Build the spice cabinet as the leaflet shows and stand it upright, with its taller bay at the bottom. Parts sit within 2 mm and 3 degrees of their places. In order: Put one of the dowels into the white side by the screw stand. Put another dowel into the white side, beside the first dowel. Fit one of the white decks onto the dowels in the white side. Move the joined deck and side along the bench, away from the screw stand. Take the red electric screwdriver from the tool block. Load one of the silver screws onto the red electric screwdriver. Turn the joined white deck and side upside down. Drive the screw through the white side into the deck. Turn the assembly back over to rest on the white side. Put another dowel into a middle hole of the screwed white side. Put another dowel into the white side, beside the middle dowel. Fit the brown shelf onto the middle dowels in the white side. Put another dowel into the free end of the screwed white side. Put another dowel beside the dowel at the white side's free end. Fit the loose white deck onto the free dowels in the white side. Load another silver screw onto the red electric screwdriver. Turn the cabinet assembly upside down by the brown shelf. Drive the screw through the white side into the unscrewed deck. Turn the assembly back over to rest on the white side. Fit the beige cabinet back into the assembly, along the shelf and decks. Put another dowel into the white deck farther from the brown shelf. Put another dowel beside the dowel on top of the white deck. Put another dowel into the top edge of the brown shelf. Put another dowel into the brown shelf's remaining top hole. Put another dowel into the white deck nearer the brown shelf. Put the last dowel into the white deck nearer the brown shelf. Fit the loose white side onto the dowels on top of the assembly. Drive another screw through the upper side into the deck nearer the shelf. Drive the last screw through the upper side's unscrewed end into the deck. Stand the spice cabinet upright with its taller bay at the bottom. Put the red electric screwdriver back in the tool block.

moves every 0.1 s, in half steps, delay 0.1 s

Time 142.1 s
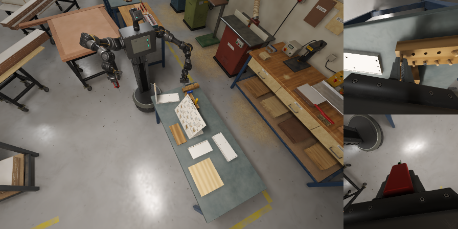C561 R374770478500600501534501406042e330691522 L551872559502594466600500504006e557787641

L445434453501516506500e501474451
L427434437501522508500e493476431
L413444422500526510500e484482414
L407464417501530508500
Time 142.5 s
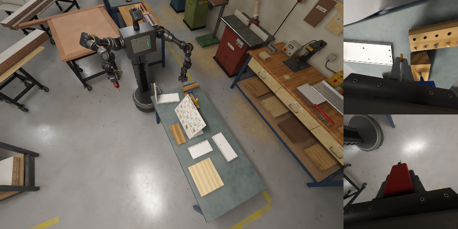C561 R374770478500600501534500406042e330691522 L539860549494594466600504492006e556783629

L405480413501534506500
L406494412500536503500
L410512410498538499500
L417528410496540495500
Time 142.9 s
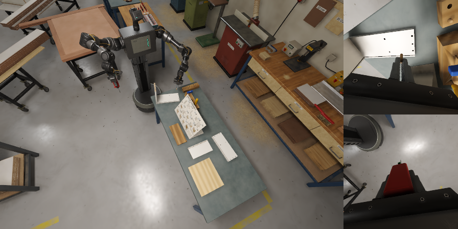C561 R374770478500600501534500406042e330691522 L519857529482594470594507466006e547783608

L433552419496538492500
L449570428495532489500
L468576449496522492500
L481568469496514495500
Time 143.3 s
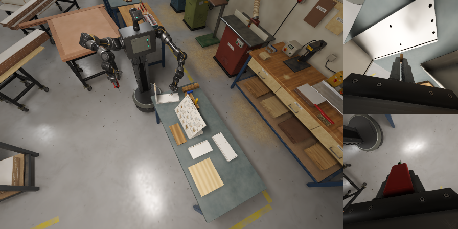C561 R374770478500600501534500406042e330691522 L508867515480594472585502447006e531787592

L494556488
L498546499
L502528504498500499500
L502510501
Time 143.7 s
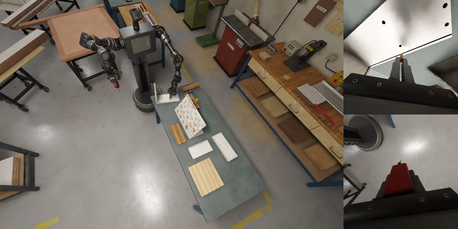C561 R374770478500600501534500406042e330691522 L506879513480594472583500444006e526791589

hold
hold
hold
L500500507
L499500512
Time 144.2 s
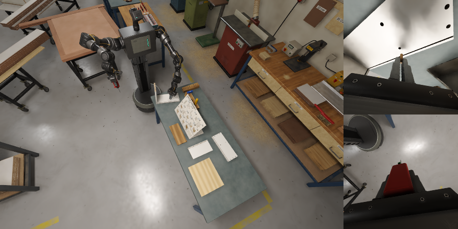C561 R374770478500600501534500406042e330691522 L506879513481594472582500443006e526791590

L497500515
L495500514
L496500509
L499500504
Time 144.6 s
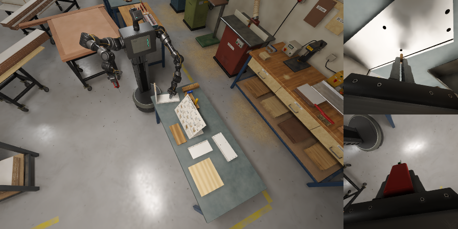C561 R374770478500600501534500406042e330691522 L506879515481594471583500444006e528792592

hold
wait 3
L500504503
L499508502
L499512502
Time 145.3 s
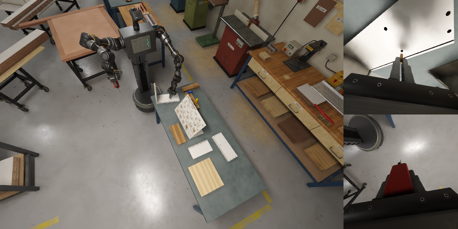C561 R374770478500600501534500406042e330691522 L506879516481594472582500443006e528792592

L500510500
L502512501
L500512500
L499512502
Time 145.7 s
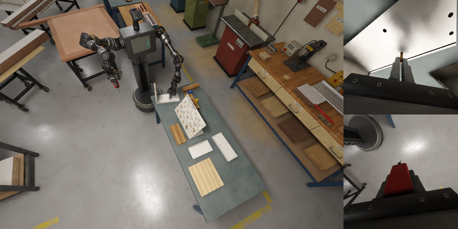C561 R374770478500600501534500406042e330691522 L506882516481594472583500444006e527794592

L500510500
L502510501
hold
hold
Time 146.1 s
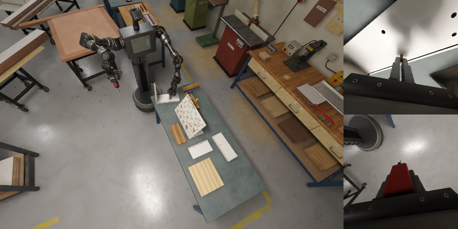C561 R374770478500600501534500406042e330691522 L506883515481594471582500443006e526794592

L502500501
hold
hold
hold
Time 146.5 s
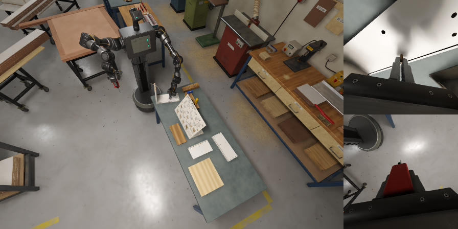C561 R374770478500600501534500406042e330691522 L506883515481594471582500443006e526794592

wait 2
L502502501
L502506501
L502512501
L502516501
L502518501
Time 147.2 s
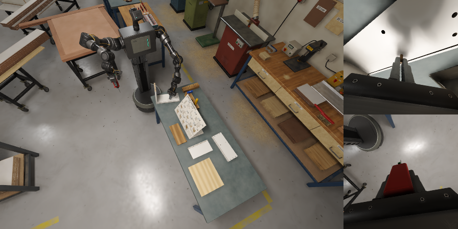C561 R374770478500600500534500406042e330691522 L506884515481594471582500443006e526794591

L502522501
L502524501
L502526501
L502530501
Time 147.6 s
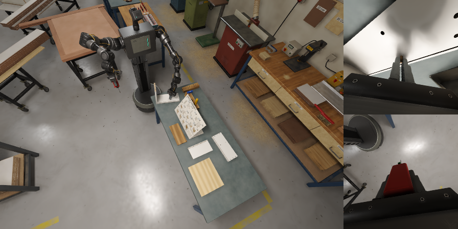C561 R373770478501600500534500406042e330691522 L506885515480594471582500443006e525795591

L502530501
L503502500
hold
L501502498
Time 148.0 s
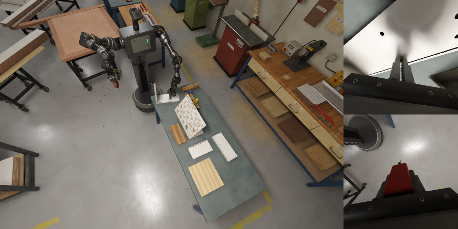C561 R374770478500600501534500406042e330691522 L506885515480594471582500443006e525795591

hold
hold
hold
hold
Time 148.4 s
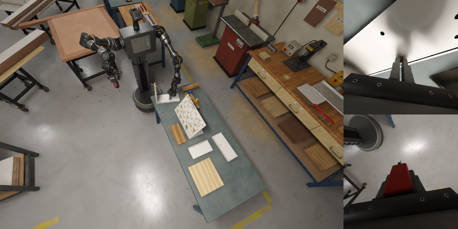C561 R374770478500600501534500406042e330691522 L506885515481594471583500444006e525795591

L500500500
hold
hold
hold
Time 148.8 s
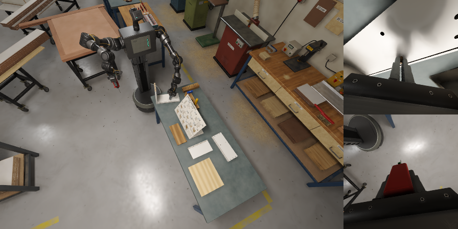C561 R374770478500600501534500406042e330691522 L506885515481594471582500443006e525795591

L500500500500500500510
hold
hold
hold
L500494500
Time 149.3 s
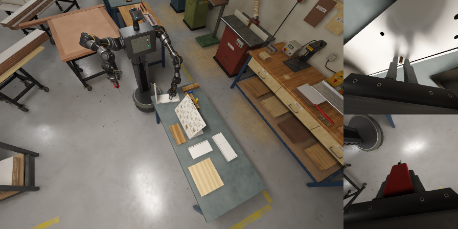C561 R374770478500600501534500406042e330691522 L506885515481594471583500444016e525795591

L500474503
L503450507500498500500
L512430514500494497500
L526420522500490497503
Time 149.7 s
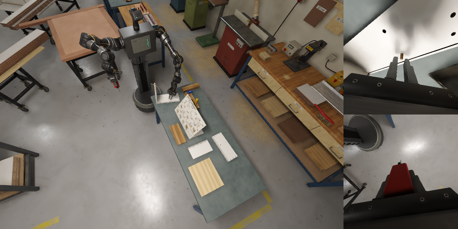C561 R374770478500600501534501406042e330691522 L506879516481594471583500444016e530792594

L540408529500486497500
L549404538500484497500
L559408545499480494500
L570420553501474496500
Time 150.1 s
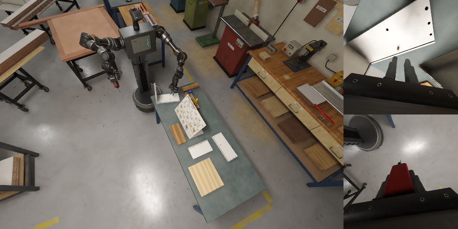C561 R374770478500600501534501406042e330691522 L516859523488594469589496455019e542785603

L581440562500470497500e559466568
L591458569498466499500
L594484575500464500500
L594508575500464503500
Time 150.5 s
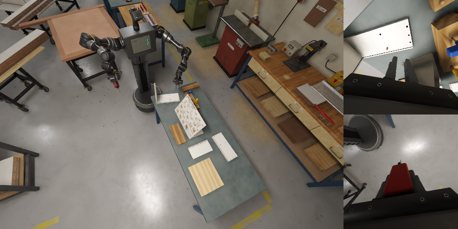C561 R374770478500600501534501406042e330691522 L533850536497594466597495476019e553780617

L590538570499466504500
L577562561501470506500
L561576549501474506500
L548576540499480504500
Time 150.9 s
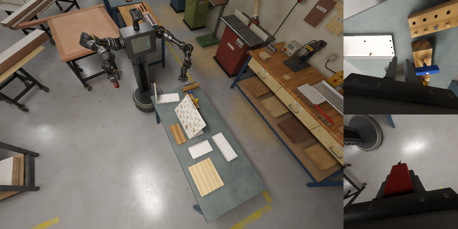C561 R374770478500600501534500406042e330691522 L547858547500594466600498495019e557784631

L536564529499486502500
L523544519500490500500
L510520510500494500500
L504506505
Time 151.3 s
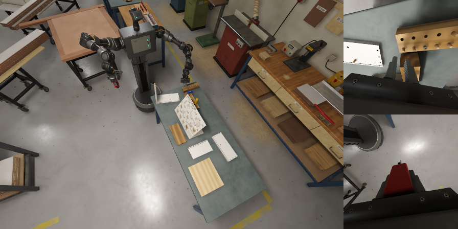C561 R374770478500600501534500406042e330691522 L553869553502594466600499504019e556788635

hold
hold
L500502500
L501514498
L501526496
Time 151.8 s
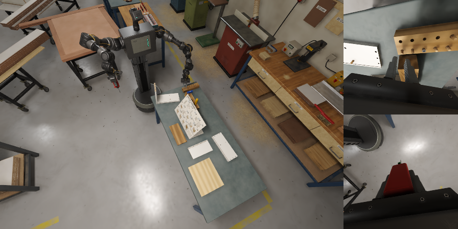C561 R374770478500600501534500406042e330691522 L554870553502594466600499505019e556788635

L501532496
L500530497
L501526498
L500524500
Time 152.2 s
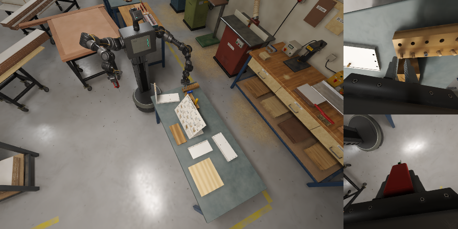C561 R374770478500600501534500406042e330691522 L554877552502594467600499505019e554791634

L500514500
hold
hold
L499500502500500500481
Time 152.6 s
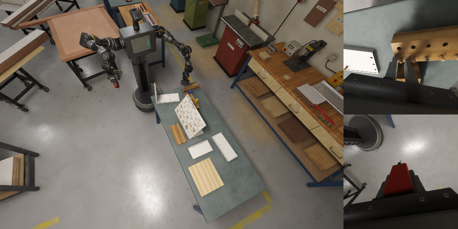C561 R374770478500600501534500406042e330691522 L554879552502594466600499505019e553792634

hold
hold
hold
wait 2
L500474500e510480503
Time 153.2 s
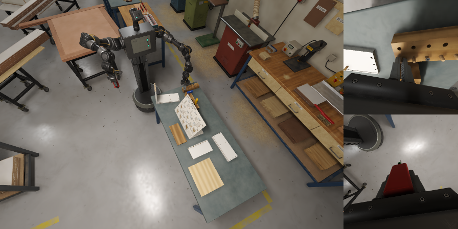C561 R374770478500600501534500406042e330691522 L554879552502594466600499505006e553792634

L500446500
L492422497500504500500
L480416493500508500500
L459406485500514500500
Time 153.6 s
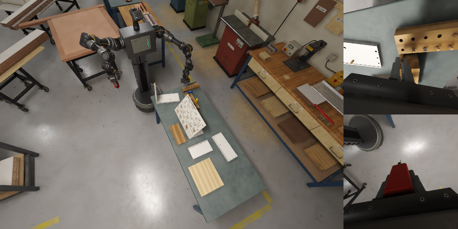C561 R374770478500600501534500406042e330691522 L552866551502594466600499502006e557786634

L442402478500520500500
L413420467502532501500
L390452457502540501500
L374480453500546503500
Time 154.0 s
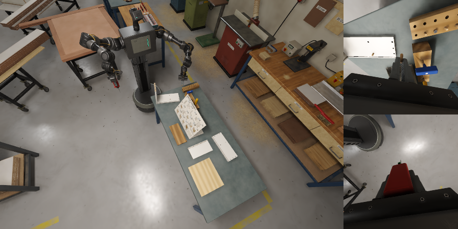C561 R374770478500600501534500406042e330691522 L537850545495594467599499483006e556781626

L372496452499546502500e466506424
L375522454499546502500
L387546458500542500500
L411580470500532500500
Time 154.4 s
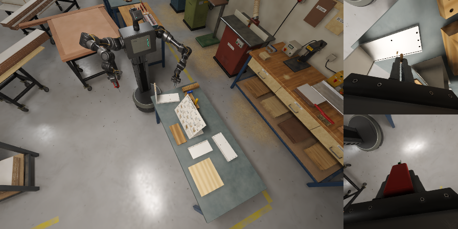C561 R374770478500600501534500406042e330691522 L510856535483594471587500451006e548784612

L439596478500522500500
L464596489499514502500
L480580493
L492564497497502500500
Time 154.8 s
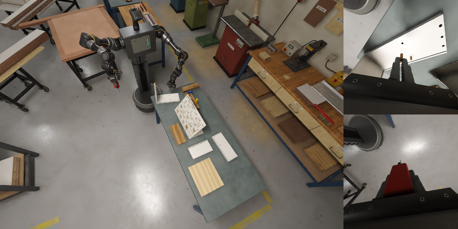C561 R374770478500600501534500406042e330691522 L503872532480594472583501444006e540794607

L499550502
L500530503
hold
L500500500
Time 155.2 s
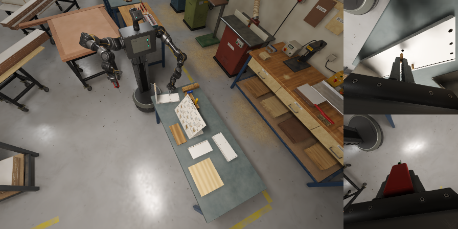C561 R374770478500600501534500406042e330691522 L503879533480594471583500444006e538797608

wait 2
L502500501
L502506501
L504510501
L502512501
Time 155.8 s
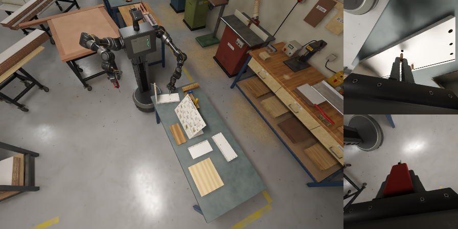C561 R374770478500600501534500406042e330691522 L503880533480594471583500444006e538798608

L502512501
L499512502
L500512500
L500512500
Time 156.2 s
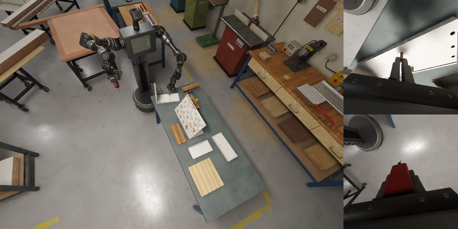C561 R374770478500600501534500406042e330691522 L503882532480594471583500444006e537799608

L502510501
L502508501
hold
L500500500
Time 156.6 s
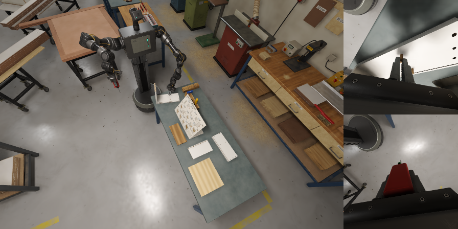C561 R374770478500600501534500406042e330691522 L503883533480594471583500444006e537799608

hold
hold
hold
hold
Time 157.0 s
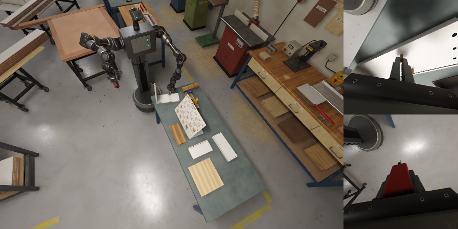C561 R374770478500600501534501406042e330691522 L503883532480594471583500444006e537799608

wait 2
L502502501
L502508501
L502512501
L502518501501500498500
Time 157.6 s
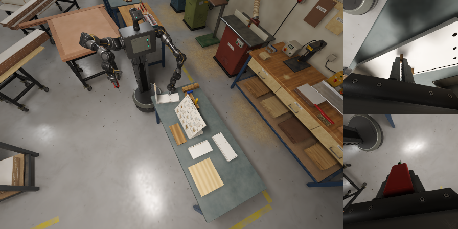C561 R374770478500600501534500406042e330691522 L503883532480594471583500444006e536800608

L502520501
L502522501
L500526503
L500528503
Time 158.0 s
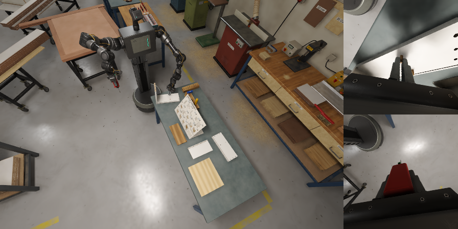C561 R374770478500600500534500406042e330691522 L503884532480594471583500444006e536800607

L500530503
L501502498500500500500
L502502501
hold
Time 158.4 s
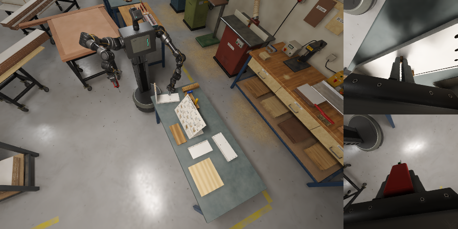C561 R373770478501600500534500406042e330691522 L503885532481594471583499444006e536800608

hold
hold
hold
L500502503503500500500
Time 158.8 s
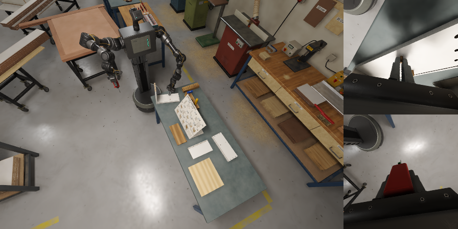C561 R374770478500600501534500406042e330691522 L503885532481594471583500444006e536800608

L500502503503500500510
L500502503500500500508
L499502502500500500500
hold
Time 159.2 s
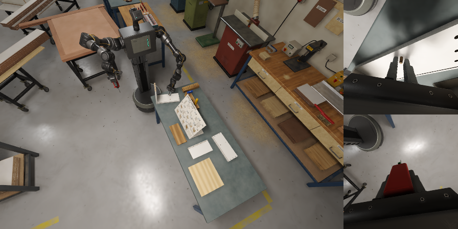C561 R374770478500600501534501406042e330691522 L503885533481594471583500444014e536801608

L500496500
L500482500
L502468501
L502472504
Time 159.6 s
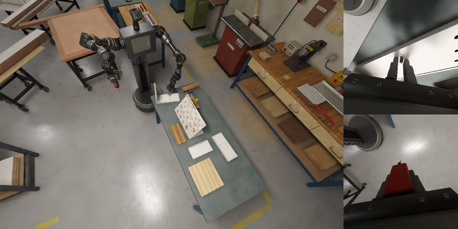C561 R374770478500600501534501406042e330691522 L503882532481594472583500444014e537799608

L504486508
L503498507
L502500504
hold
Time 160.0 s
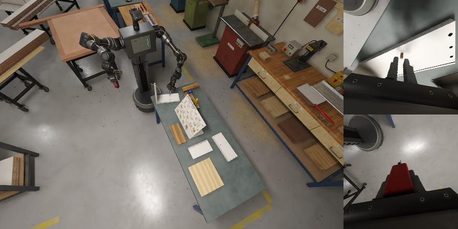C561 R374770478500600501534500406042e330691522 L504881534481594472583500444014e538799609

L500500500500500500486
hold
hold
hold
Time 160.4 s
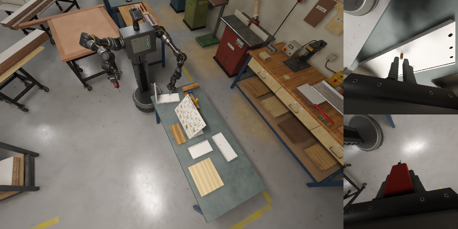C561 R374770478500600501534500406042e330691522 L504881534481594472583500444000e538799609

hold
hold
L499502502
L499506502
L500510503
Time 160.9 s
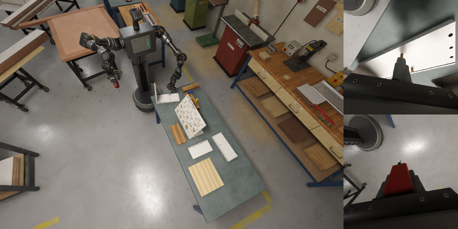C561 R374770478500600501534500406042e330691522 L504881534481594472583500444000e538799609

L502510501
L500510500
L500512500
L500516500
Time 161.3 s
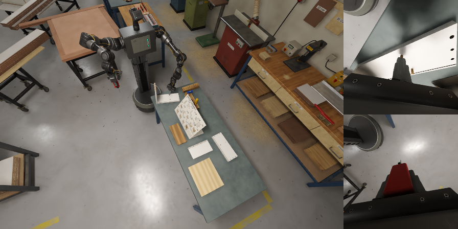C561 R374770478500600500534500406042e330691522 L504882534481594471583500444000e537799609

L500520500
L500524500
L499530502
L499534502
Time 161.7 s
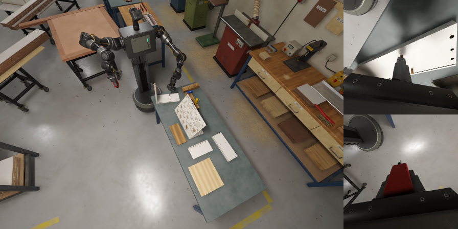C561 R373769478501600500535500406042e330691522 L504882534481594471583499444000e537800609

L499538502
L499540502
L504504495502500501500
hold
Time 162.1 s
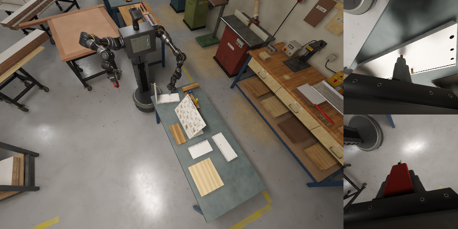C561 R373769479501600500534500406042e330691522 L504882534480593470583499444000e537800609

hold
hold
hold
hold
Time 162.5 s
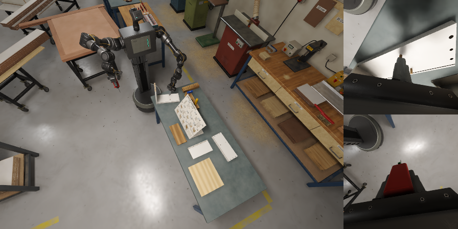C561 R374770478500600501534500406042e330691522 L504882533480593470583500444000e537800609

R503500500
R504500498 L502498501500500497500
L501476498499502492500
R499496502 L503456492495506484500
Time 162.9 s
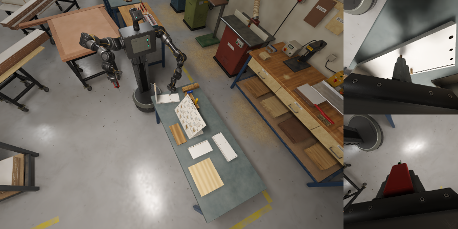C561 R374770477500600501534501406042e331691522 L504880532483594470582497443000e538799609

L504452481491512469500
L508462476489516455500
L508466469487518446500
L511468468487518443500
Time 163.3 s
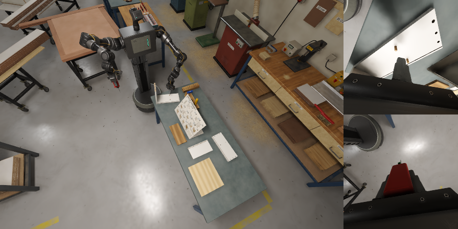C561 R374770478500600501534500406042e330691522 L506873528504593464572472437000e537795604

L512466467487520443500
L517462473488522445500
L535454483493524445500
L556446498500526446500e506460478
